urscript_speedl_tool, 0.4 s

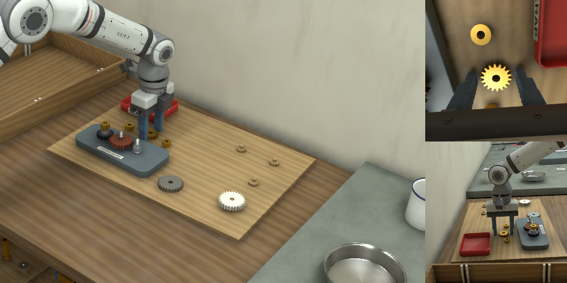R -70 922 1452, 0 100 0, 54 0 84, 50. Base. Camera 948, 5 54 84, 100 -9 0

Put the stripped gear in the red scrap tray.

speedl(in_tool([0.001, 0.000, -0.052, 0.00, 0.00, 0.00]), a=5)
rq_move(139)
set_base([0.000, 0.000, 0.000])
